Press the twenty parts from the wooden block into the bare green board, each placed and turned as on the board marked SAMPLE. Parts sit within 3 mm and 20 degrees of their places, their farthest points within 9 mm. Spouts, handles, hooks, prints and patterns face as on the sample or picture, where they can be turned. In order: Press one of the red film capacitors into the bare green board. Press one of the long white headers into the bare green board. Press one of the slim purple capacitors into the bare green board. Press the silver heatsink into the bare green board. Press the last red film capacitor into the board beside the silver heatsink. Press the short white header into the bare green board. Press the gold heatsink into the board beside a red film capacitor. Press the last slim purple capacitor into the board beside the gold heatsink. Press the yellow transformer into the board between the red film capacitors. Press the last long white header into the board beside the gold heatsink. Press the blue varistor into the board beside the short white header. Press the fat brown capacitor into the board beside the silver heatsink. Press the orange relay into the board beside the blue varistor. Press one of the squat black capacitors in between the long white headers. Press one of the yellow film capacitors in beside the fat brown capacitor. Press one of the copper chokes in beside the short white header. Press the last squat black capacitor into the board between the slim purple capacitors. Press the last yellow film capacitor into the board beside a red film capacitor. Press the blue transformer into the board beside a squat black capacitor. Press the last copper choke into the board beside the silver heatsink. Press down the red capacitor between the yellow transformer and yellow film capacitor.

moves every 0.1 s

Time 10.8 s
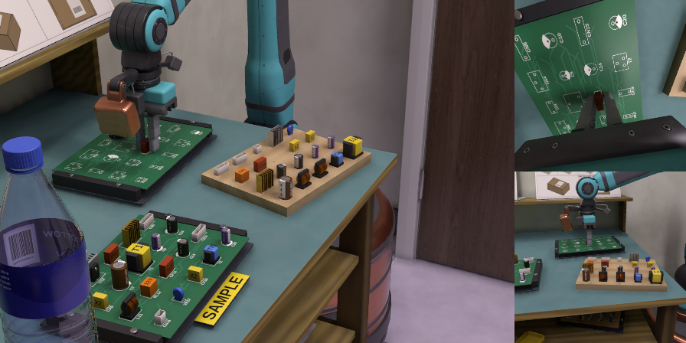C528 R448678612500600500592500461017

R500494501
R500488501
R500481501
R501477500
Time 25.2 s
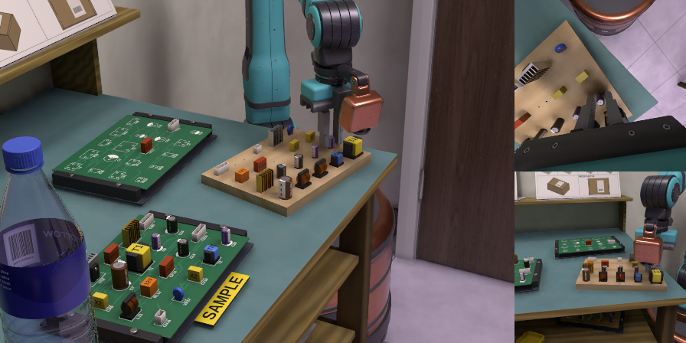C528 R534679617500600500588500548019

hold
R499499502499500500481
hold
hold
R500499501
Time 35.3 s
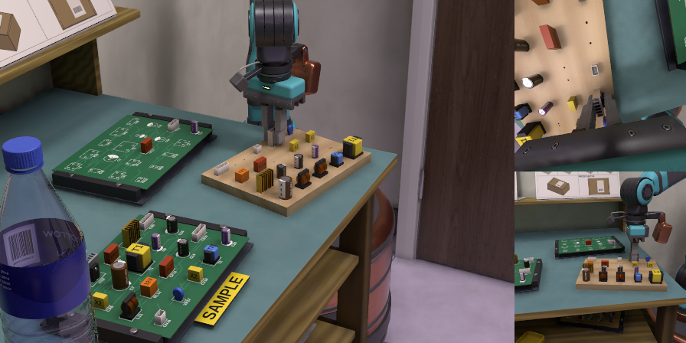C528 R507680623500600500419500559015

R501495501
R501489501
R500481501
R500475501499503500500
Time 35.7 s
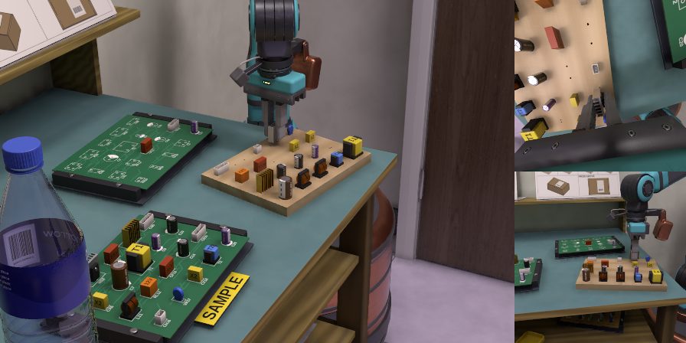C528 R508677623500600500419500559015

R500479501500518500500
R500488501500536500500
R500495501500550500500
R500499501500556500500
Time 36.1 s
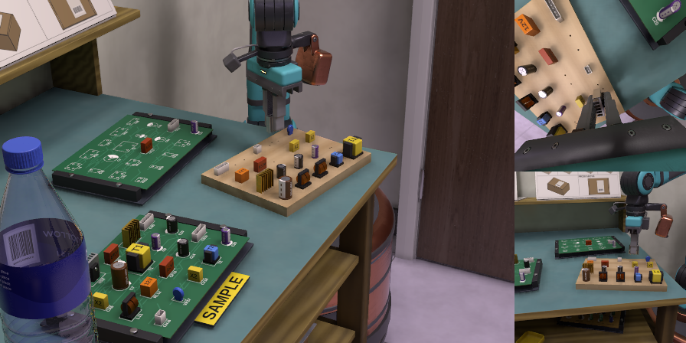C528 R508673623500600500441500580015

R500499501500557500500
R500499501500557500500
R500499501499557500500
R500499501499558500500
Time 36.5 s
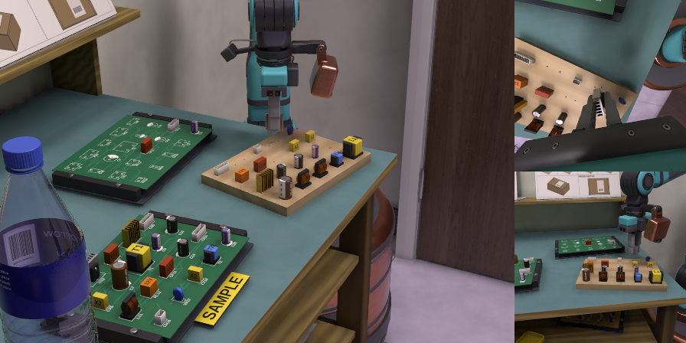C528 R507673623500600500509500600015

R500499502499558500500
R499498501500556500500
R492495500500545500500
R482492498500533500500
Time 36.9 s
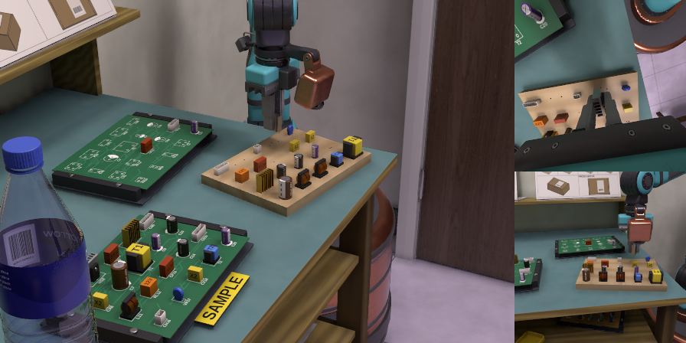C528 R506672623500600500564500577015

R466489496500525500500
R452488495500524500500
R439487493500525501500
R432487492500526501500
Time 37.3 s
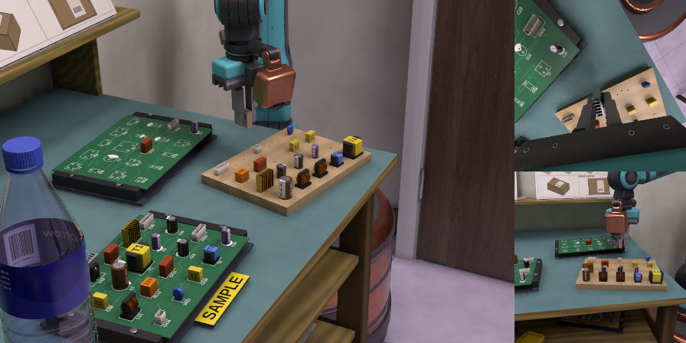C528 R491669620501600500583499556015

R429489492500526501500
R428490492500525501500
R427492492500525501500
R426493491500525501500
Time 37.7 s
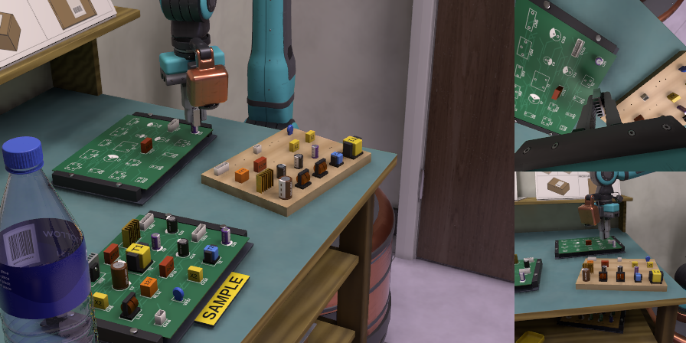C528 R468666617501600500595499530015

R426496491500526501500
R426498491500526501500
R427503491500526501500
R428507491500525501500
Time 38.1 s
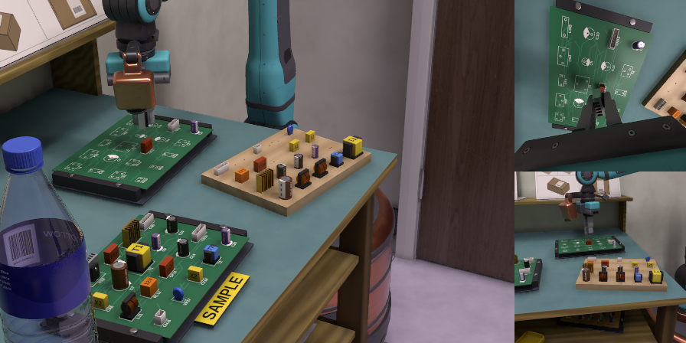C528 R444666613501600500600499501015

R432512492500525501500
R437515493500525501500
R450516495500526501500
R462514496500524501500
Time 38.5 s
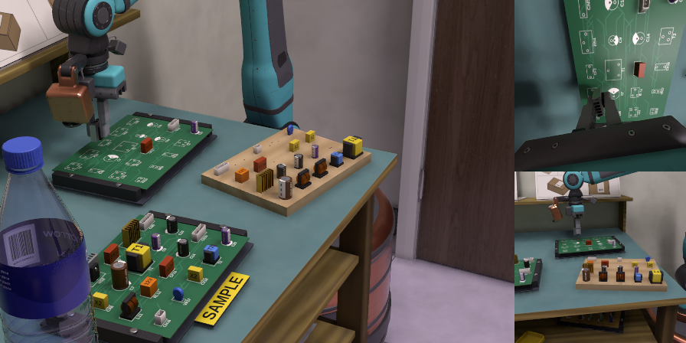C528 R424671610501600500596499472015

R478508498500517501500
R490504499500509501500
hold
hold
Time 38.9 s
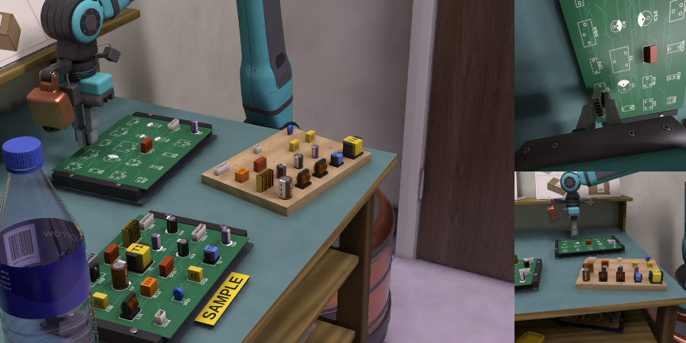C528 R420672609500600500592500461015

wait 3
R501499501500501500500
R501499500
hold
hold
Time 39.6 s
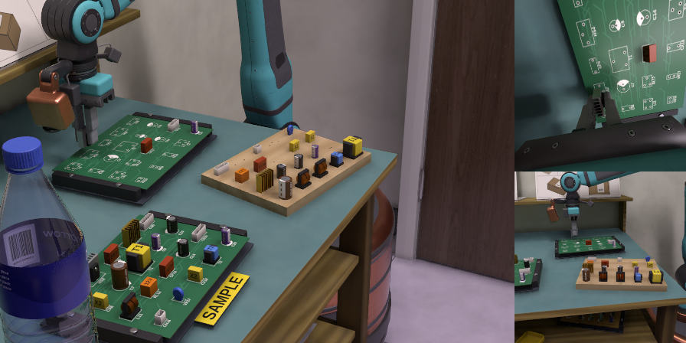C528 R421673609500600500592500460015

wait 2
R501502501
R501505501
R501508501
R500508501
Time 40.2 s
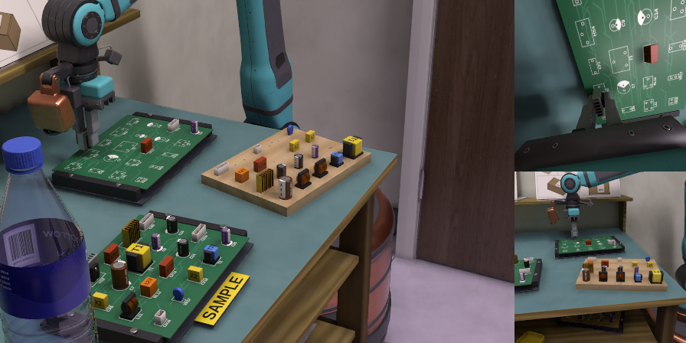C528 R421674609500600500592500460015

R500508501
R500509501
R501509501
R501508501
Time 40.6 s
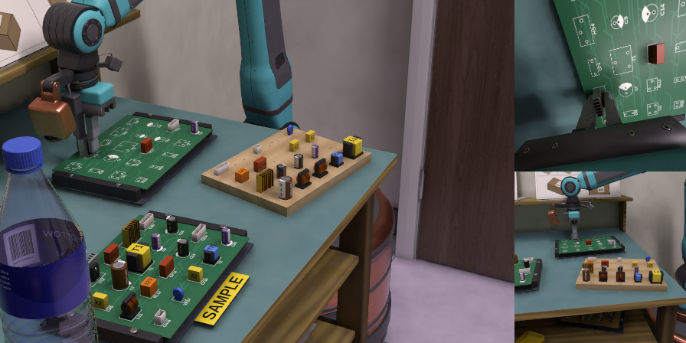C528 R421677609500600500592500460015

R501505501
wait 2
R500502501
R500500501501500500510
R500500501500500500507
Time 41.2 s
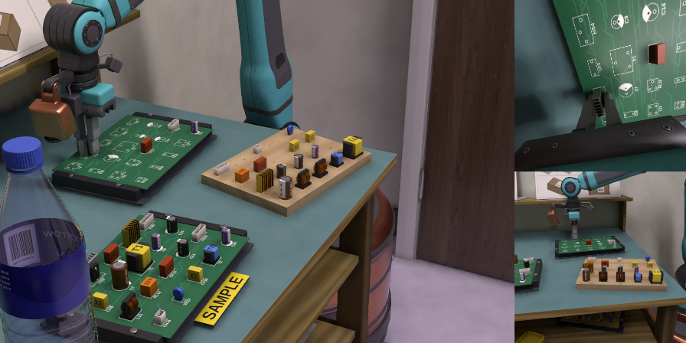C528 R421677609500600500592500460015

hold
R501498501
R501496501
R501488500
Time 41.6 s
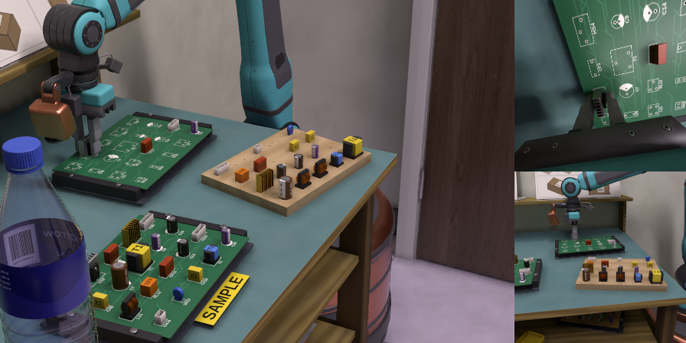C528 R421678609500600500592500460022

R501479500
R501473500
R502474500
R501482500
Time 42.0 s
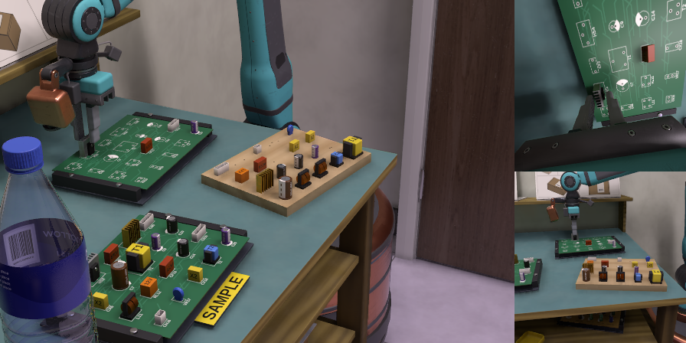C528 R421671609500600500592500460022

hold
hold
R501499501500500500478
hold
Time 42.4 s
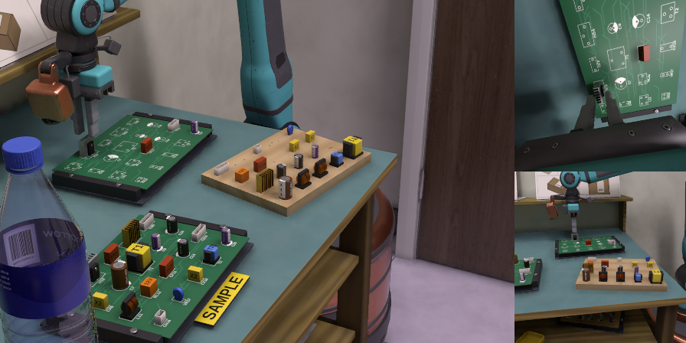C528 R421669609500600500592500460019

hold
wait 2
R500501501
R500504501
R500507501
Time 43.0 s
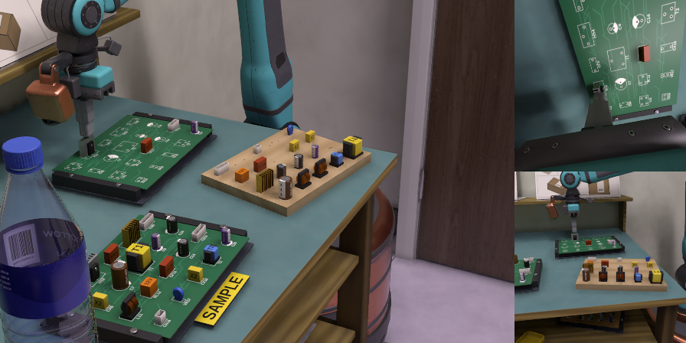C528 R421669609500600500592500460000

R501508501
hold
R501503501
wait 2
R501511500
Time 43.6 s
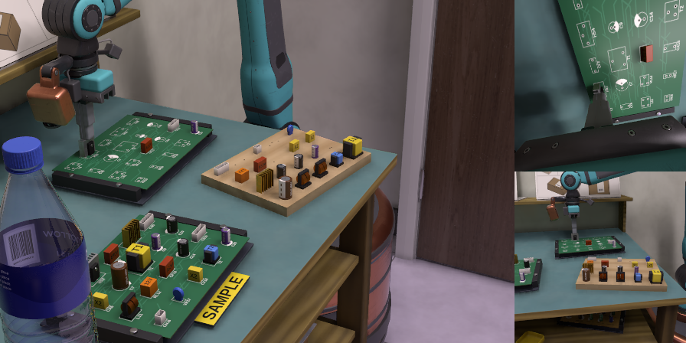C528 R421671609500600499592500460000

R501517500
R501518500
hold
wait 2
R501507501
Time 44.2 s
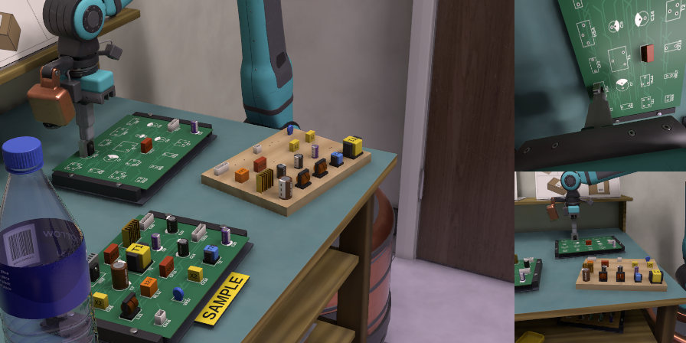C528 R421671609499600499592501460000

R501498501
R501493501
R502489501
R509486500500501500500
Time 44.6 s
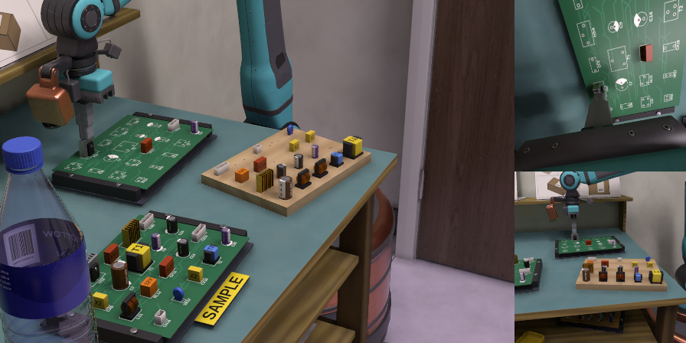C528 R421670609500600500592500460000

R518487498500502500500
R533490495500504500500
R545492492500505500517
R556495490500506500500
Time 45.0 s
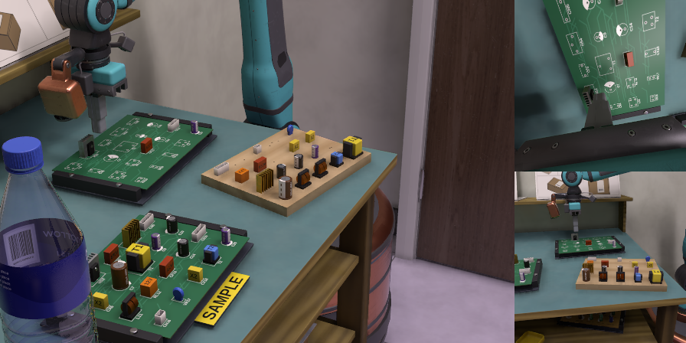C528 R429667608500600500590500457005

R562496489500506500500
R565499489500506500500
R566500489500506499500
R566502488500506499500
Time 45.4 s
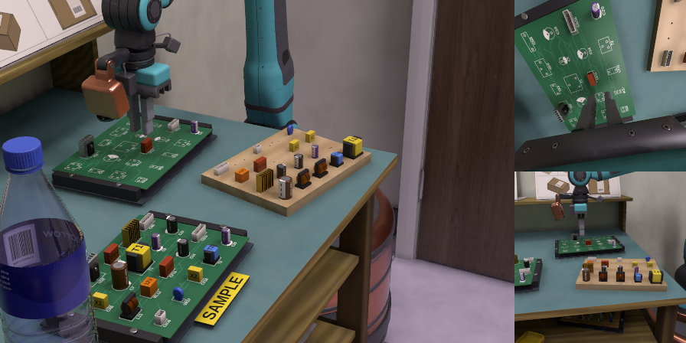C528 R450666604499600500587501451017

R566503488499506499500
R566505489499506500500
R566506489499506500500
R566507489500505499500
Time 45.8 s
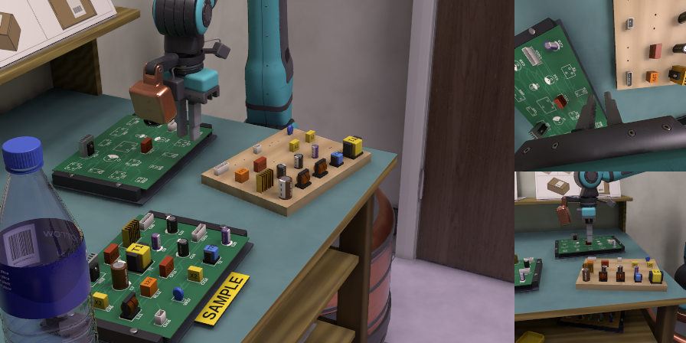C528 R471668601499600500584501445017

R565508488500505499500
R562509489500505499500
R557510490500506499500
R546510492500506499500
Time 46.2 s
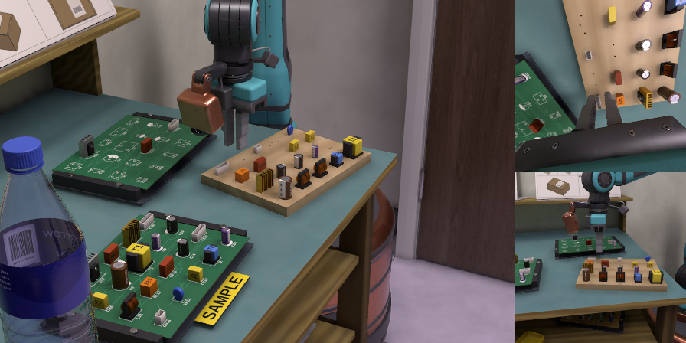C528 R492671597499600500580501441017

R534509494500506499500
R520506497
R510503499
hold
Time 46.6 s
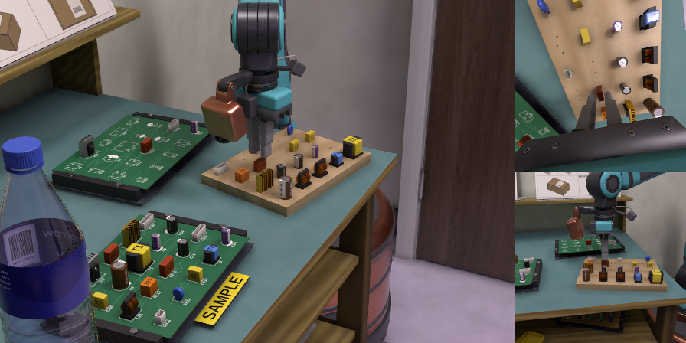C528 R501674596500600501577501437017

hold
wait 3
R499498502
hold
hold
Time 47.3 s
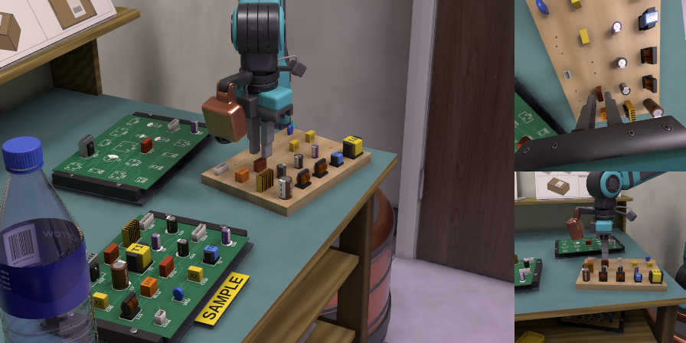C528 R501674596500600500577500437017

hold
hold
R499506501
R498513501
R498517501
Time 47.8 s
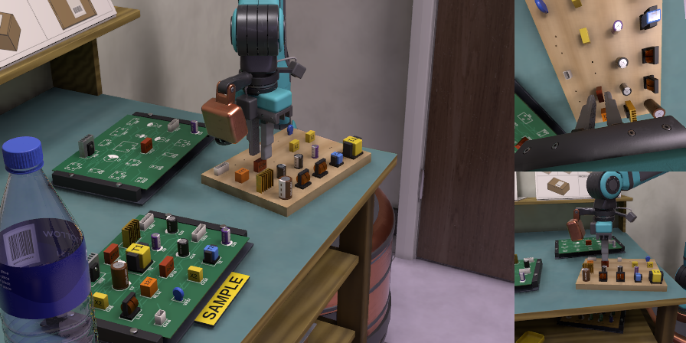C528 R501675596500600500577500437017

R499516501
R500510501
R500505501
hold
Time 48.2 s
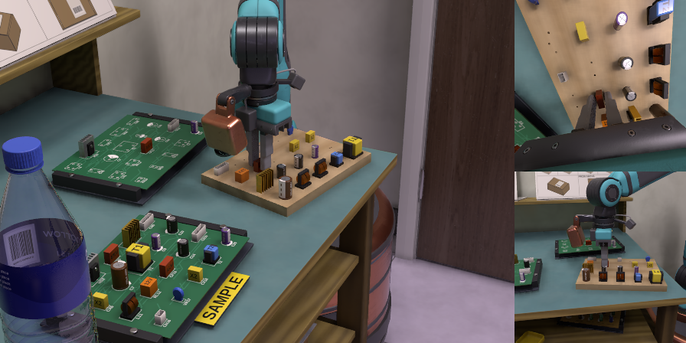C528 R500680596500600500577500437017

hold
R500499501499500500483
hold
hold
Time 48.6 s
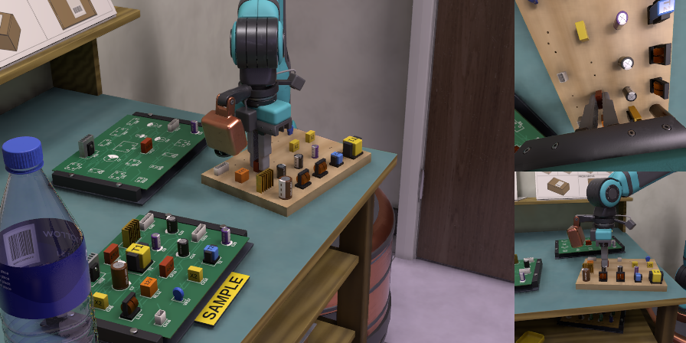C528 R500680596500600500577500437009

R500499501500500500500
hold
hold
R500495502
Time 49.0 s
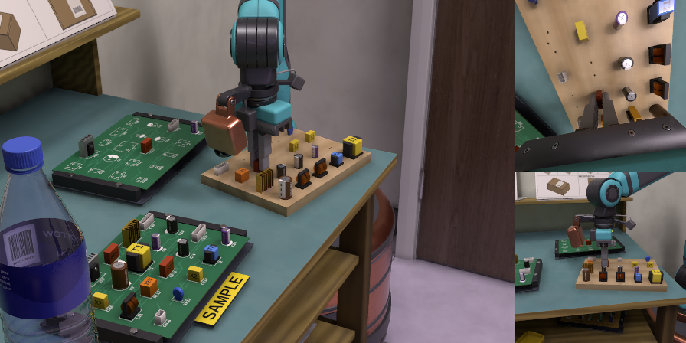C528 R501680596500600500577500437009

R500489502
R500482502
R498479502
R491480504500499500500
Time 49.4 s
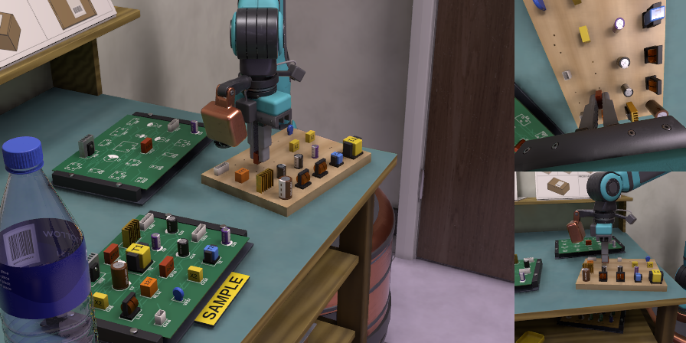C528 R501676596500600500577500437009

R480484508500497500500
R465489514500495500500
R452492519500494500500
R441493523500494500500
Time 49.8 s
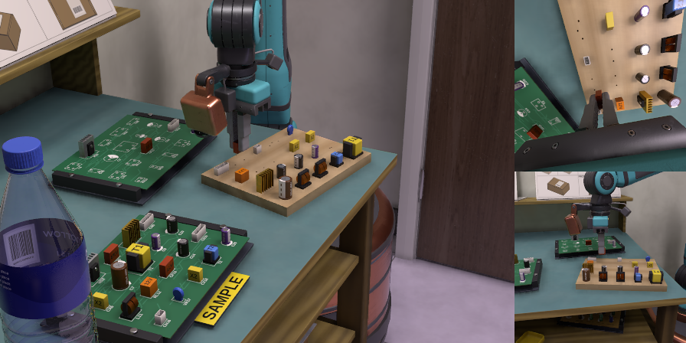C528 R491672599501600500580500440009

R435493525500494501500
R431492527500494501500
R430493527500493501500
R429493527500493501500
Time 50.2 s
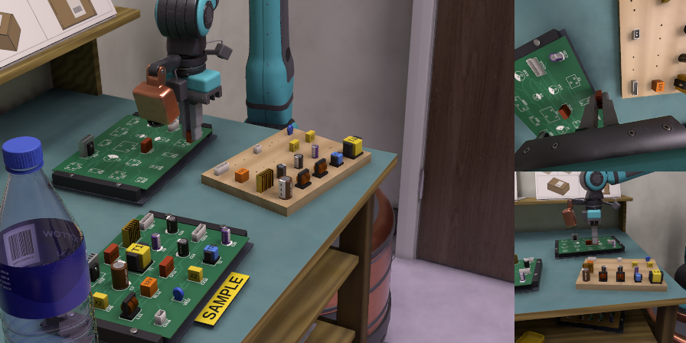C528 R470670606501600500584499446009

R429494527500493501500
R430496527500494501500
R430498527500494501500
R434504525500494501500
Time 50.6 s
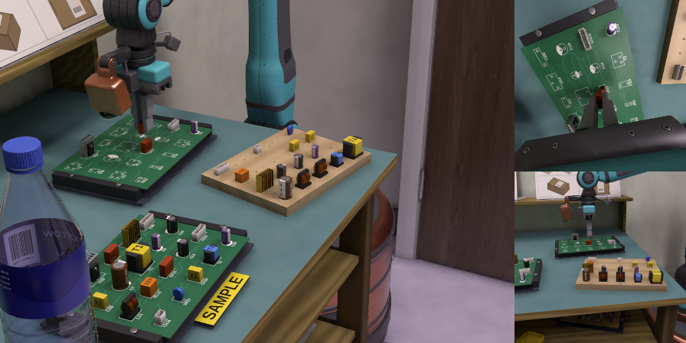C528 R444669615501600500588499453009

R438508523500493501500
R450510519501493501500
R462508515501493501500
R478505510
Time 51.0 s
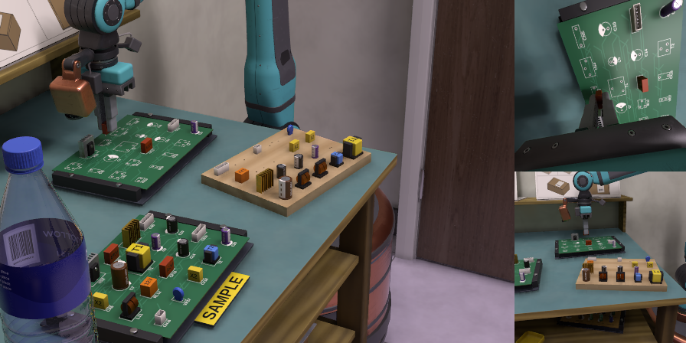C528 R427672621500600500591500460009

R490502505
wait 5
R501499500
hold
hold
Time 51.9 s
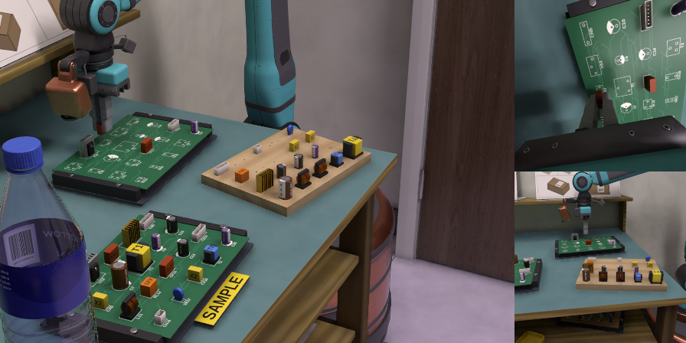C528 R426672621500600500592500461009

R501502500
R501506500
R501508500
R501509500
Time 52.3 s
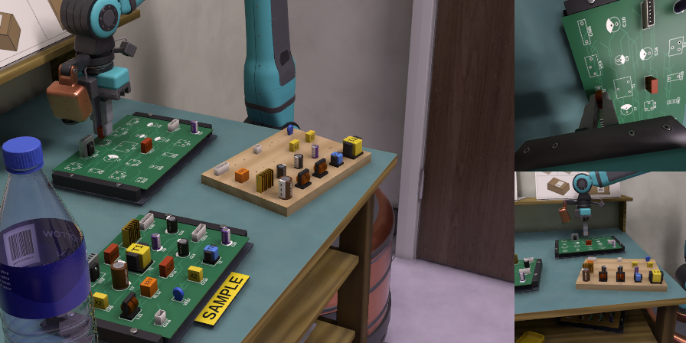C528 R426674621500600500592500461009

R500509501
R500509501
R500509501
R501509500
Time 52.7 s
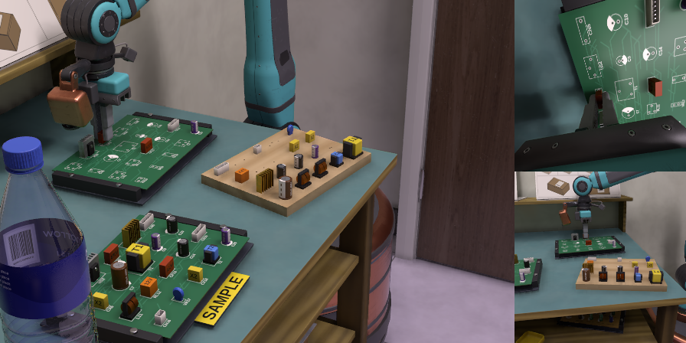C528 R426677621500600500592500461009

hold
hold
hold
R501501501
R501500501500500500510
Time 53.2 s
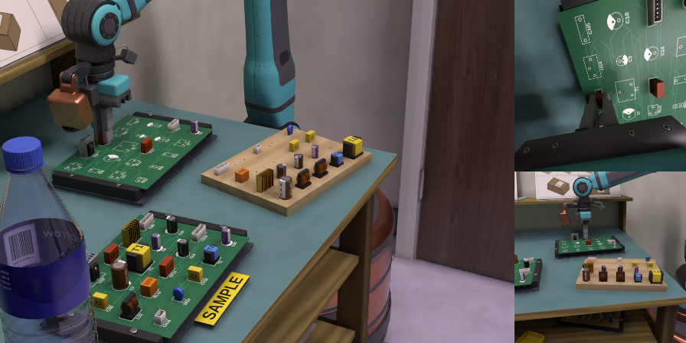C528 R426678621500600500592500461009

R501499501500500500507
R501497501
R501492501
R500488501
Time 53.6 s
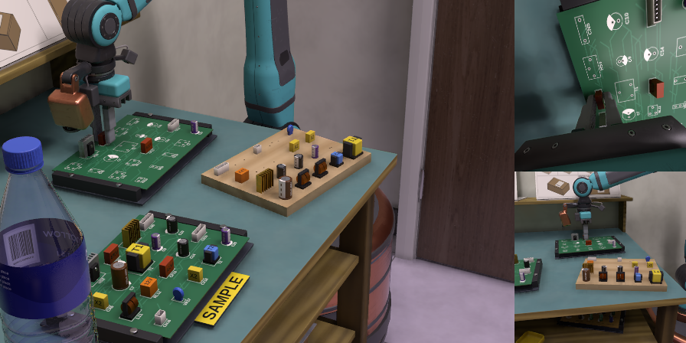C528 R426678621500600500592500461016

R500482500
R501479500
R509480499499501500500
R519485499500503500500
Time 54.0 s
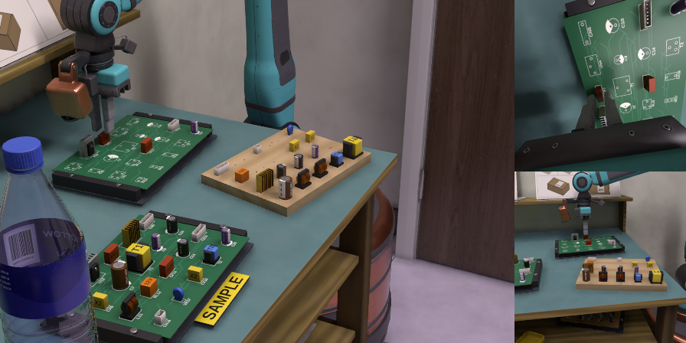C528 R426673621500600500592500461016

R534488497500504500500
R548490495500505500500
R559491493500506500500
R566493492500506500500
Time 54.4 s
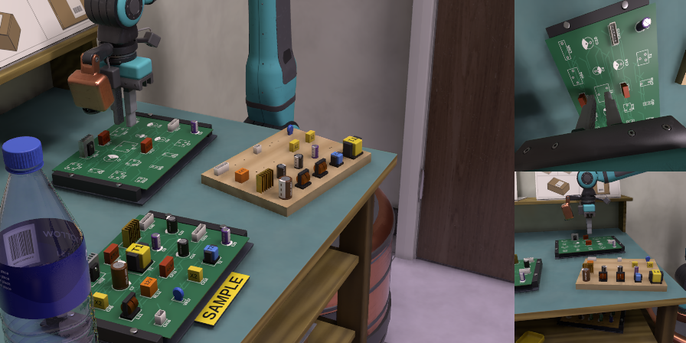C528 R440669620499600500590501456016

R569496491500506499500
R570499491499506499500
R570502492499507499500
R570505492499507500500
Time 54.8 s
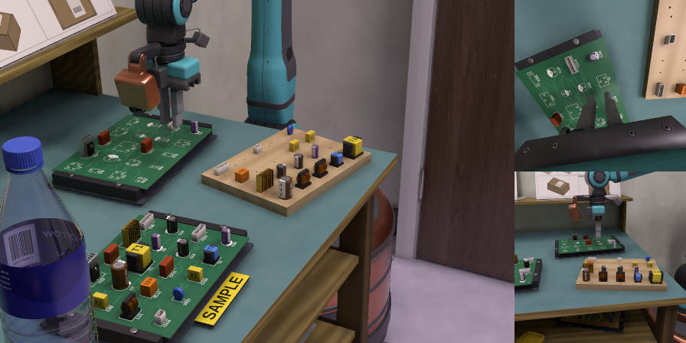C528 R462668617500600500586500449016

R570507492500506499500
R569510491500506499500
R566511492500506499500
R561512493500506499500
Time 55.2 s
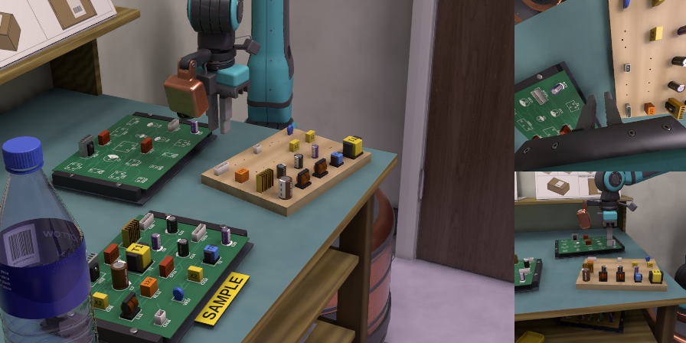C528 R482671615499600500583501444016

R550512495500506499500
R537511496500506499500
R522507498
hold
